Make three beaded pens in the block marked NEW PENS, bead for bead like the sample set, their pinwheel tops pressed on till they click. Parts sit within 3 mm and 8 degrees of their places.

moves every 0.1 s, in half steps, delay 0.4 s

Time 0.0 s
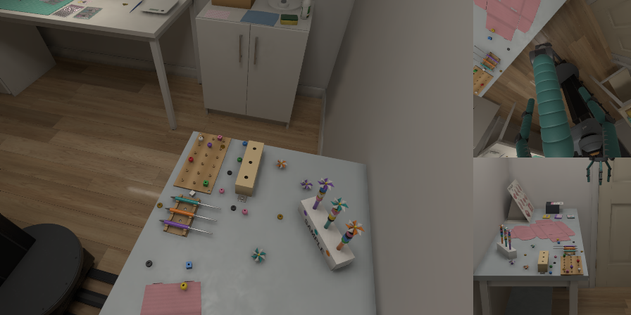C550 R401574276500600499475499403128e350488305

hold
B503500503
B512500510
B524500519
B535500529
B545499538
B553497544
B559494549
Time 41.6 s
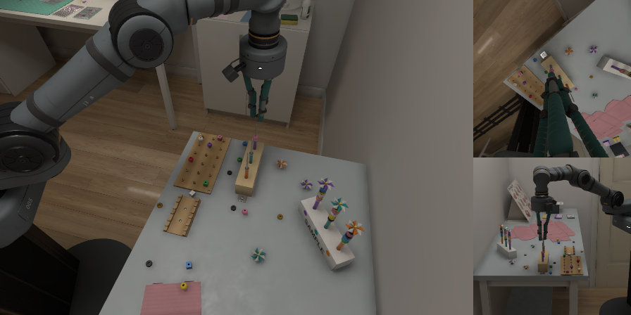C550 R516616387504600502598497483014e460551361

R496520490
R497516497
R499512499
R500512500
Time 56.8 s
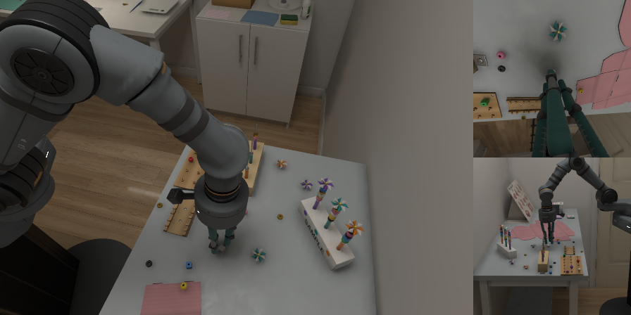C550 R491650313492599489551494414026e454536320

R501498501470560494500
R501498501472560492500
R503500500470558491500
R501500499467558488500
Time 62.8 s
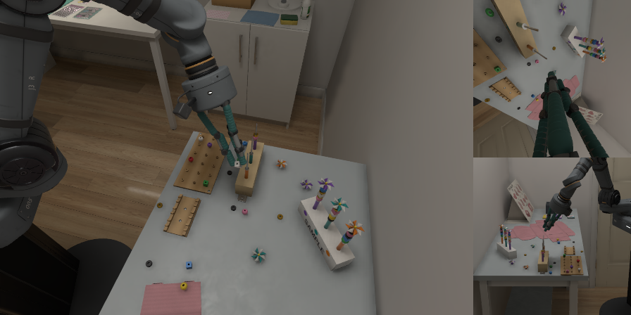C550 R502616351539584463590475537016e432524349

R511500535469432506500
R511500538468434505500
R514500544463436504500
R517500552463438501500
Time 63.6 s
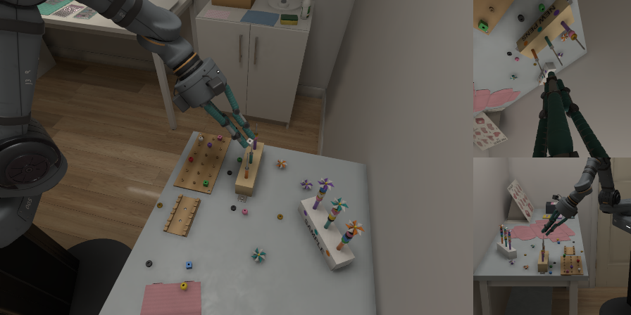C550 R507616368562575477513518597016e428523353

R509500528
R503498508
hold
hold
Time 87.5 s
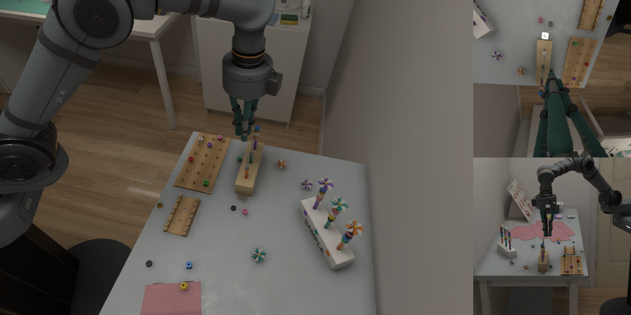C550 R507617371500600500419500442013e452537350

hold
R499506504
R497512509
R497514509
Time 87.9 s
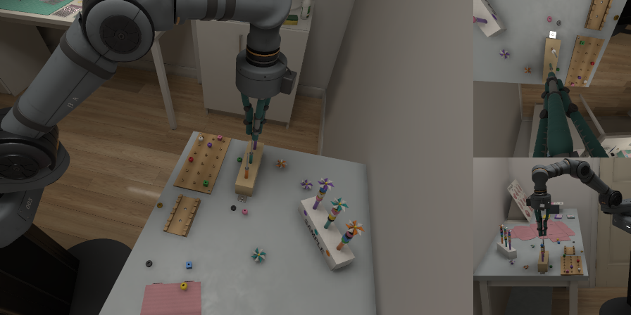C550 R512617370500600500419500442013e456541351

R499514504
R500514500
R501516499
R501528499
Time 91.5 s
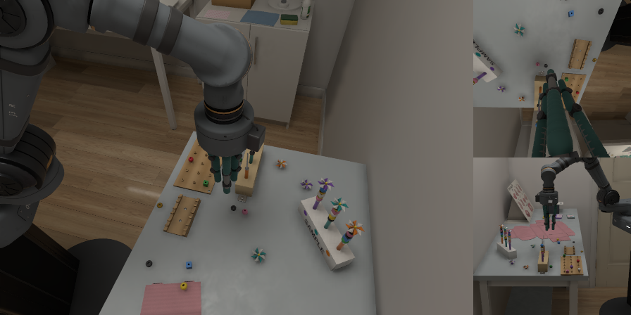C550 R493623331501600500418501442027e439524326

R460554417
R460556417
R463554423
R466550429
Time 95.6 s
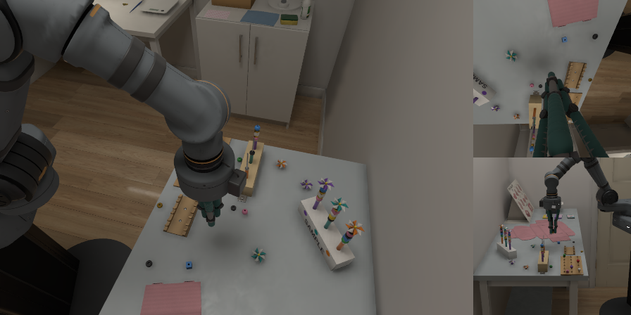C550 R489629325500600500418500442014e439524322

R547468592
R547474592
R547482589
R544490581
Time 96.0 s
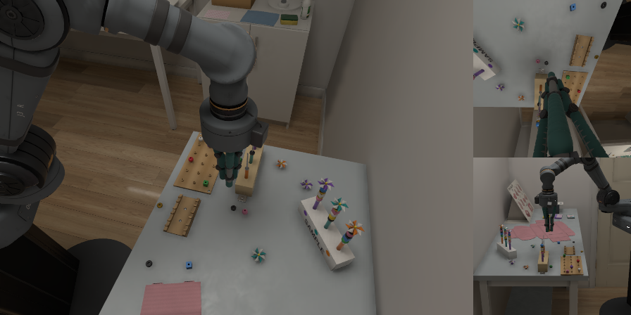C550 R498621342500600500418500442014e442526331

R534498563
R522504541
R512504520
hold
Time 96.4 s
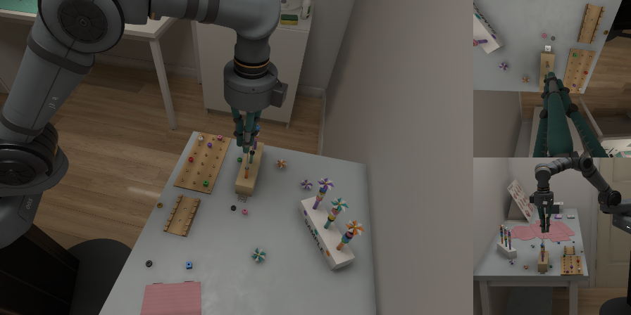C550 R509615364499600500418499442014e453537346

R503500500
hold
hold
R503508506503500500500
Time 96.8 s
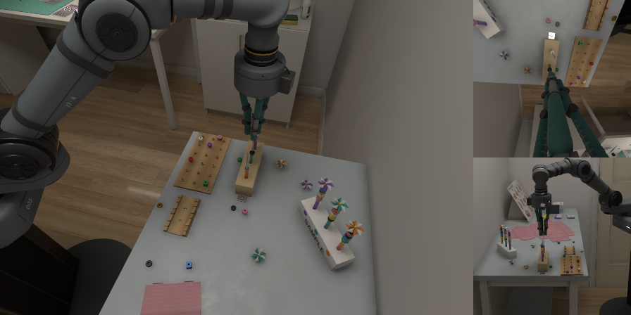C550 R511616370500600500418500442014e456541350

R506514511
R506516508
R502514504
R500514500501498499500
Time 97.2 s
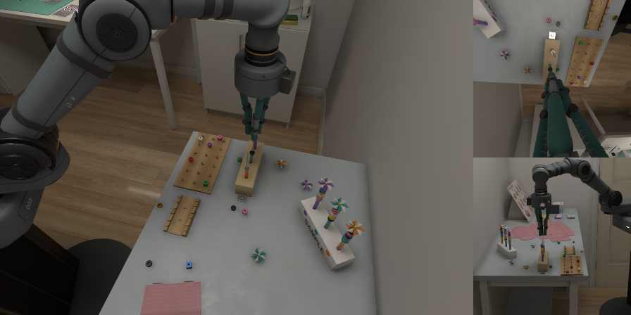C550 R512616370500600501418501442014e456541350

R500514500
R497524500
R497538500
R496548502
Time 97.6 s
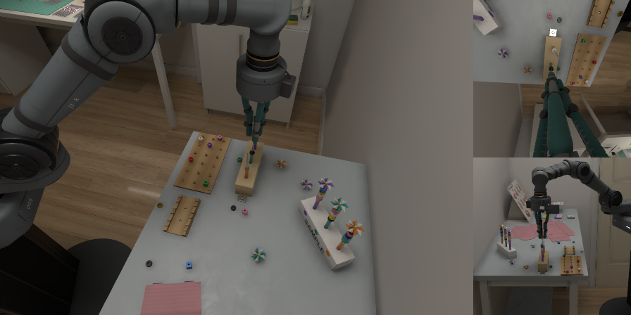C550 R512619372500600501418501442014e457542351

R499550501
R499538501
R500520500
R500508500
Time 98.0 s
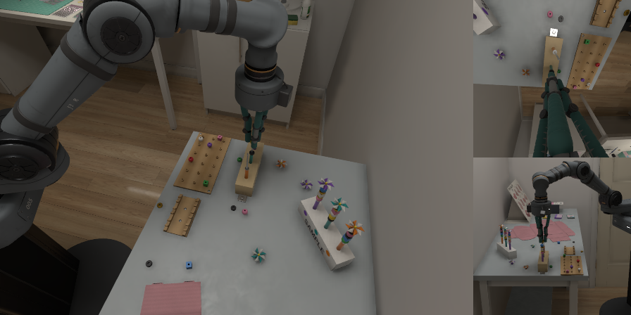C550 R512626371500600502419501442014e457542350

hold
hold
R500500500499500501511
hold
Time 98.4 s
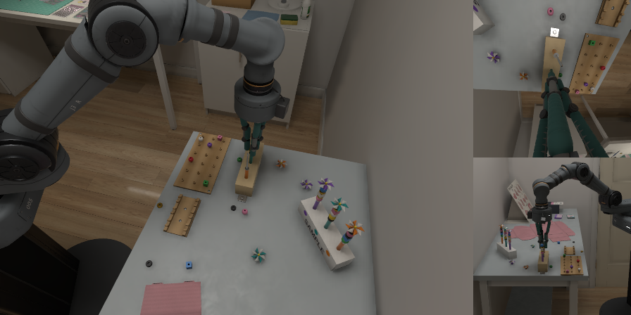C550 R512633372501600502419502442014e458543351

hold
hold
R500498500
R500482500
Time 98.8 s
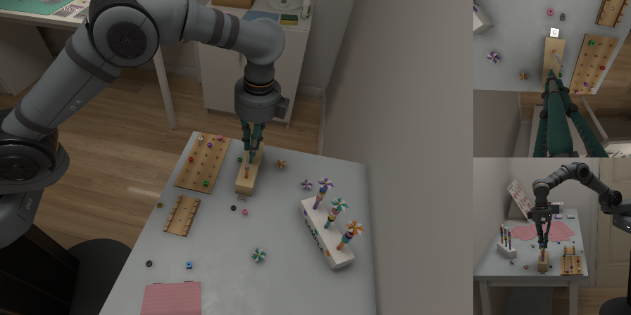C550 R512633372500600501419501442019e458544351

R499466501
R497458503
R492462506500502500500
R475480518500506500500
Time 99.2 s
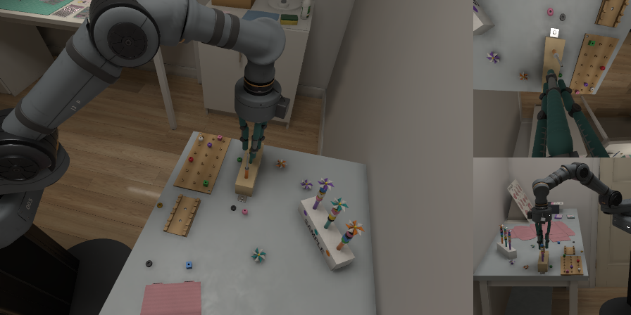C550 R512632372500600501419501442025e458543351

R455500529500514500500
R437520542499530501500
R426534551499546501504
R423544554499554501500
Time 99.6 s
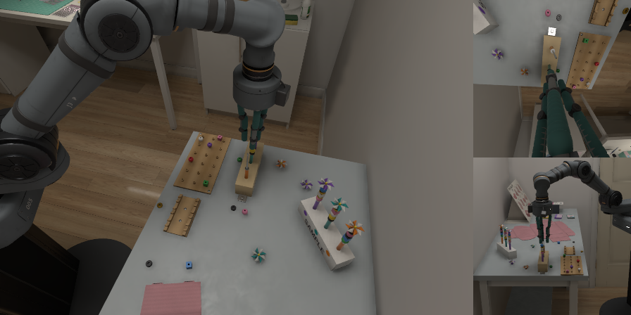C550 R509624373500600502417501444025e454540351

R422550553499558501500
R425554550499558501500e474494536
R428554550497556500500e478500540
R435554545497544500500
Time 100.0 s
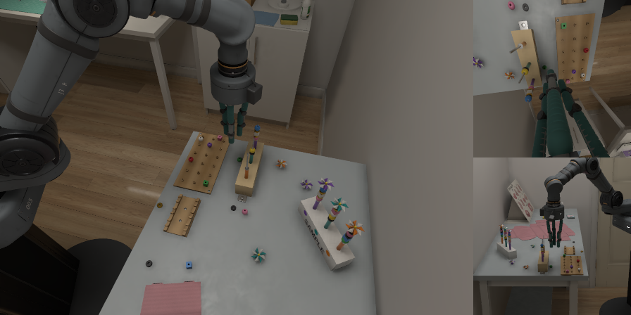C550 R494631384500600501404501471029e446534358

R439552544499530501500
R453540532
R471526519501504501500
R486512509
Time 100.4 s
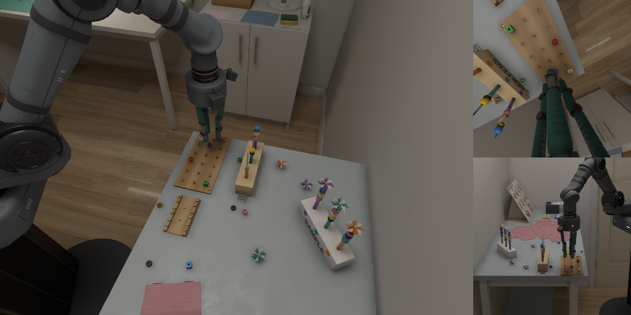C550 R480642394501600500400501507029e441533364

hold
hold
hold
R502512504
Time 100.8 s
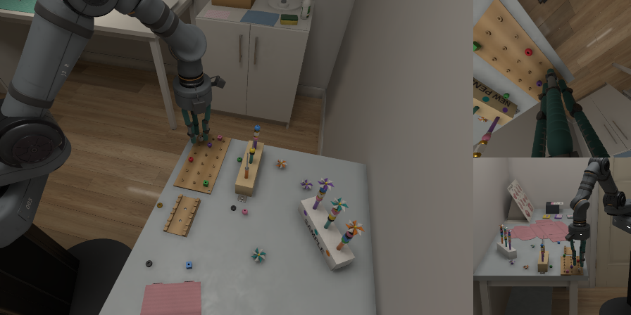C550 R471650400500600500401500517029e439535372

R499522510
R499524510
R500520503
hold
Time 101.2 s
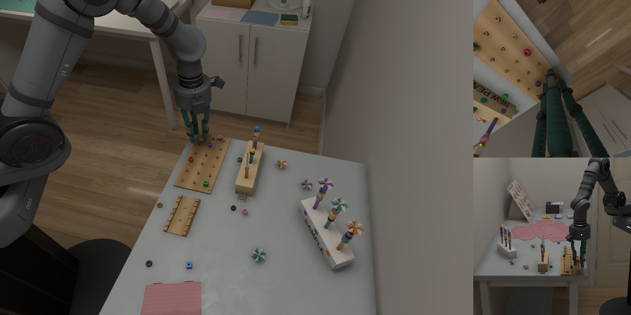C550 R471651400500600500401500517029e439535373

R501502499
hold
R500500500499500499482
hold
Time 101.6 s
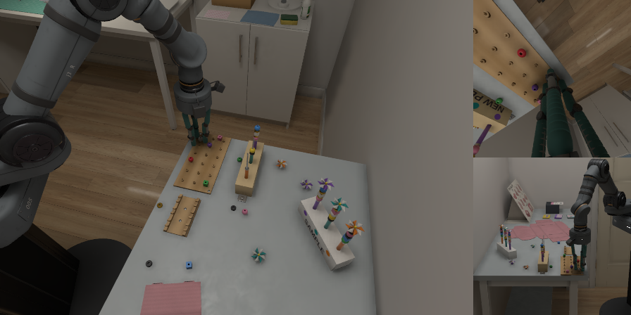C550 R471655402499600500401499517029e441538375

R500500500500500500500
R500500500
hold
hold
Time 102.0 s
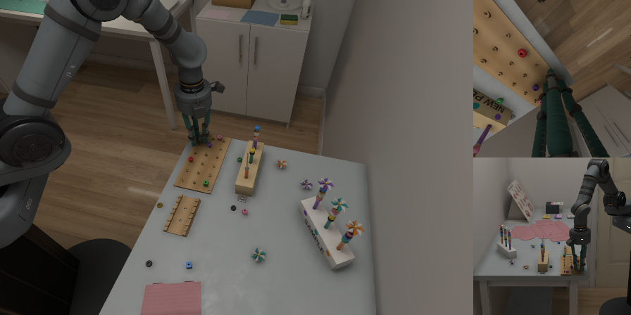C550 R471655402500600500401500517021e440537375

R500498500
R504484496
R511468491
R526450478
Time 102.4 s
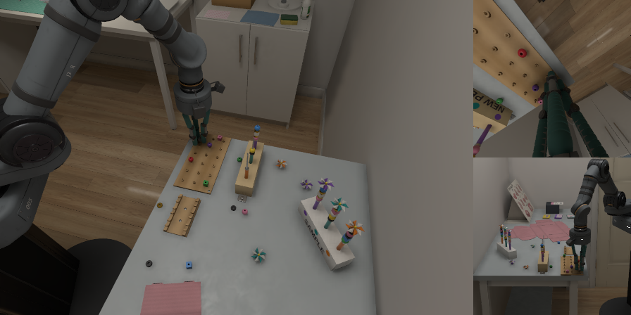C550 R471655402500600500401500517018e440537375

R540438467
R550430456
R558428451
R561430451
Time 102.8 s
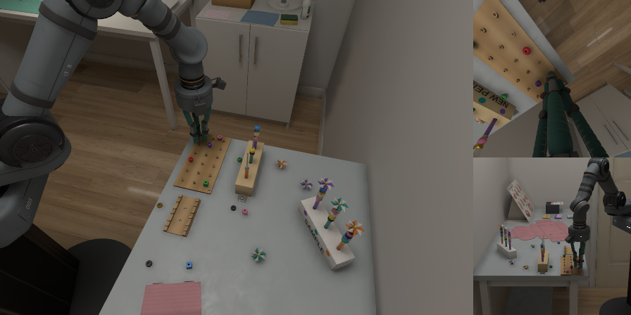C550 R474648399500600500401500517018e439535371

R564434448500500500500
R565436446
R567440445
R568450446
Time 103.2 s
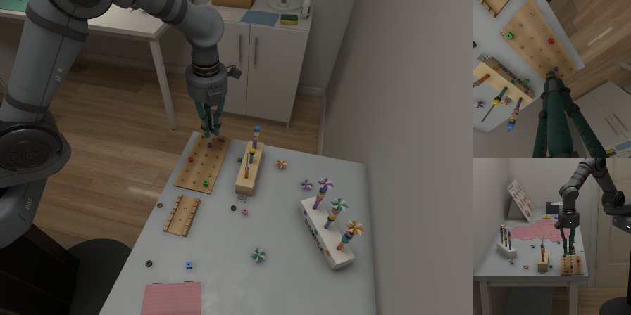C550 R486633389500600500401500517018e441531361

R565462449
R551478458
R535490472
R518496487
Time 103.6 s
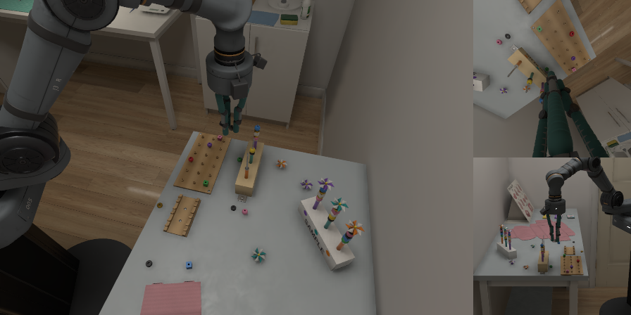C550 R500619377500600500401500517018e447533354

hold
hold
hold
R510506498501500493500
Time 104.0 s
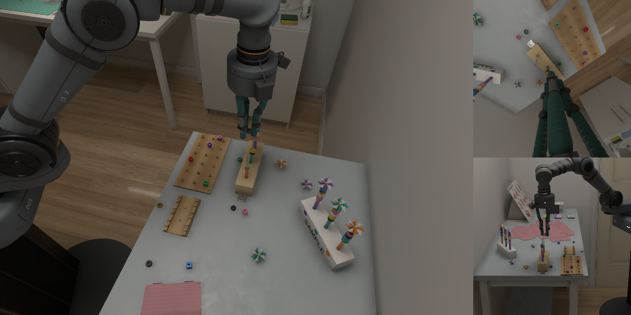C550 R508616370500600500401500517018e453537351

R518510498503500486500
R516512498503500489500
R506512500500500494500
R501514499
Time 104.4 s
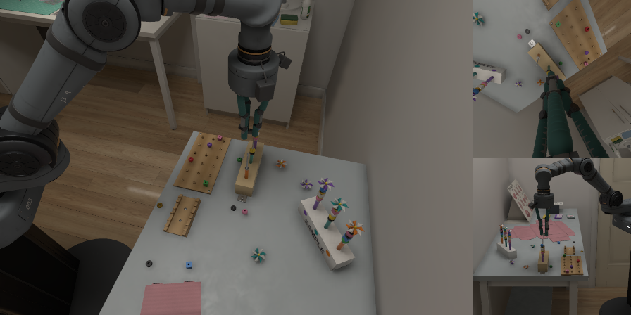C550 R509616370501600500401501517018e453537351

R500516500
R497532500
R494548500
R497544500
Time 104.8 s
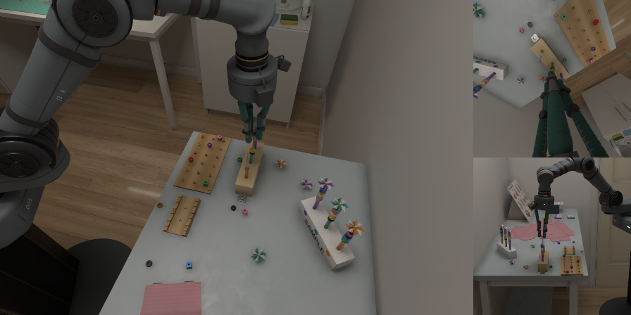C550 R511619370508600500402507517018e451535350

R500526500
R500512500
hold
hold
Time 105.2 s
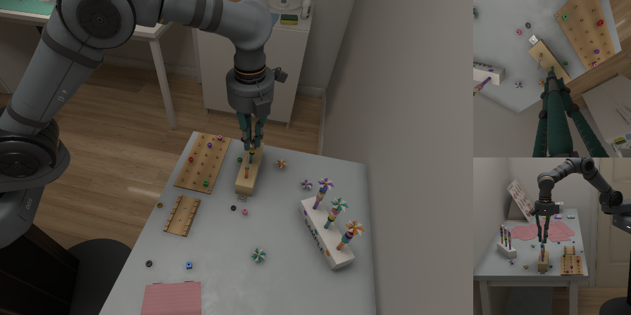C550 R511628370507600500402507517018e452536351

hold
R500498500500500500510
R500500500500500500508
R500500500
hold
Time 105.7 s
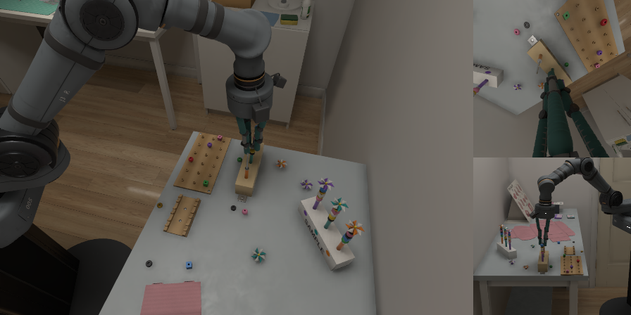C550 R511629370508600501402507517018e452537351

hold
hold
R500488500
R500470500
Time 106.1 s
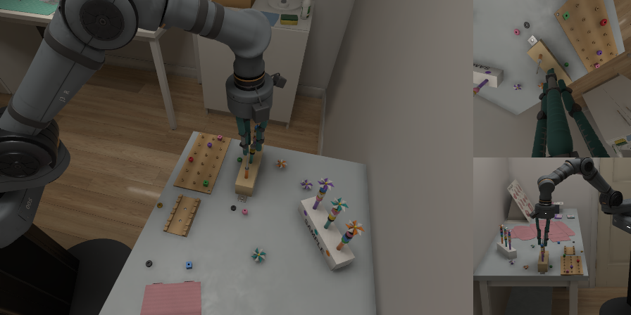C550 R511629370508600501402507517026e452537351

R494452506500498500500
R488444519499496501500
R475460535500492503500
R464490552499488504500
R458522565499482504500
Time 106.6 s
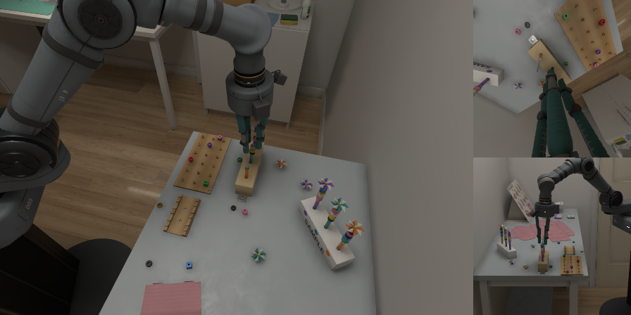C550 R510625370508600501402507517026e450535350

R454552572497478506500
R452572570497474506500
R455584567500474506500
R458586562500478506500
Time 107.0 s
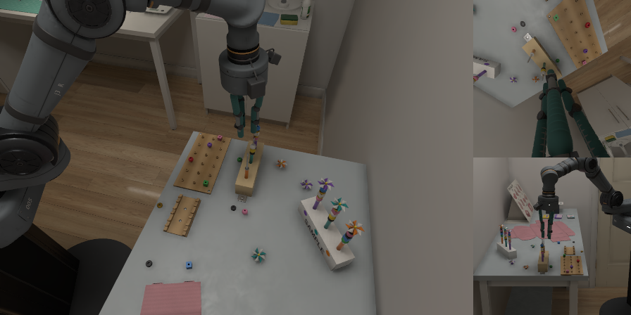C550 R504619379506600501401506509026e447534356

R463584553500482503500
R468574545501488501500
R479552530
R489530517
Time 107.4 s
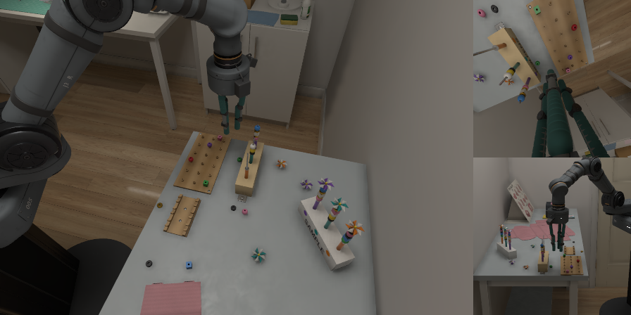C550 R494635394501600500400501491026e447539367

hold
hold
hold
R500500500
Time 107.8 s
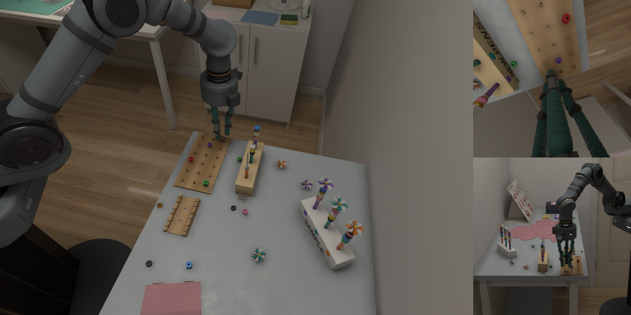C550 R488649403500600500401500483026e448544373

R501502501
R500512506
R499522510500502500500
R500526508
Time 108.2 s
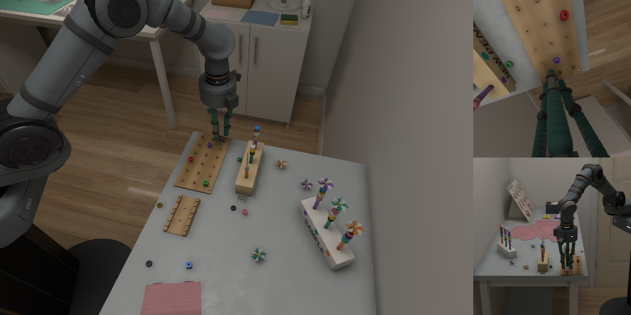C550 R488650403500600500401500484026e448543373

R500520503500502500474
R500512500
hold
hold
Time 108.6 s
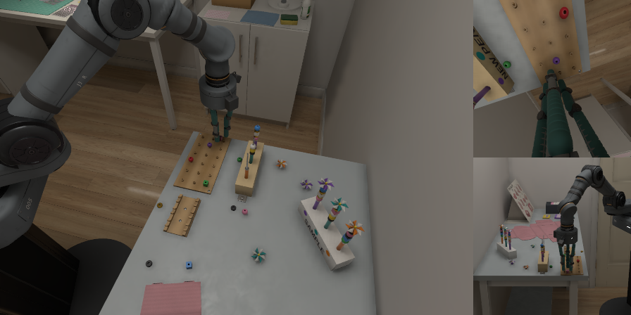C550 R488653405500600500401500484026e449546375

hold
hold
hold
hold
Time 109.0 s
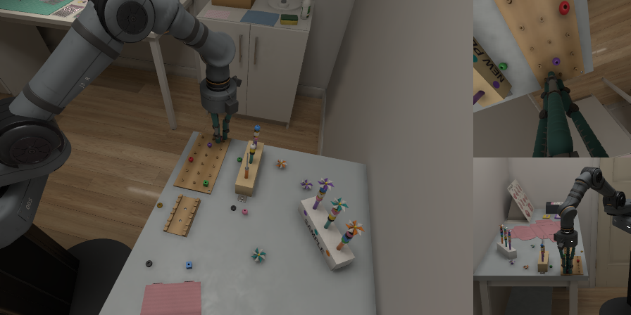C550 R488655405500600500401500485015e449547375

R501496499
R503480494
R510462487
R521438470500498500500
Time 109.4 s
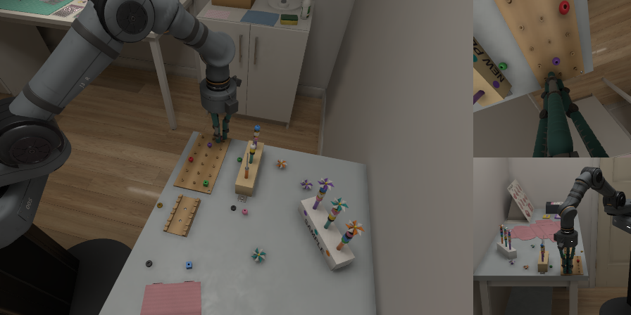C550 R488655405500600500401500485015e449547375

R531424453500494500500
R540416441500492500500
R544416437499490501500
R549418434499490501500
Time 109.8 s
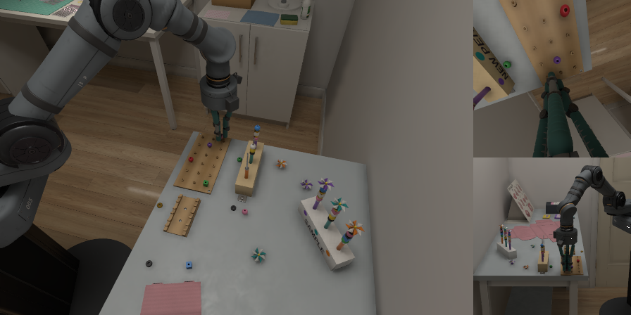C550 R489651403500600500401500485014e449545374

R551422432499490501500
R551432430499490501500
R548444432500492500500
R538464445
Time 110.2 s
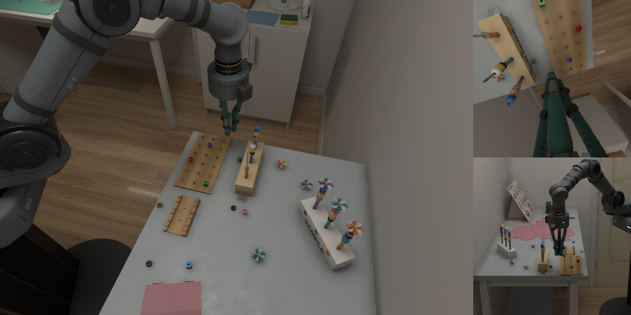C550 R498631390501600500402501478014e449538361

R527482460
R515494478
hold
hold
